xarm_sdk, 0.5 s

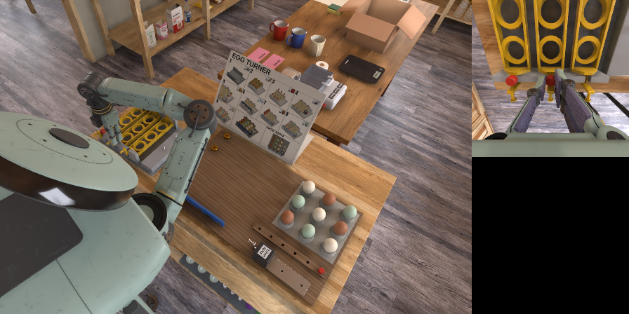R 357 453 82, 0 0 -100, 21 -98 0, 16. Base. Camera 144 -388 985, 44 41 -80, 73 -68 4
arm.set_servo_cartesian([357.2, 452.9, 82.2, 180.0, 0.0, 12.2])
arm.set_gripper_position(111)
base.move(0.0, 0.0, 0.0)

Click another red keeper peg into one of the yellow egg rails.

arm.set_servo_cartesian([357.2, 453.0, 84.2, 180.1, -0.1, 12.2])
arm.set_gripper_position(190)
base.move(-0.1, -0.1, 0.0)
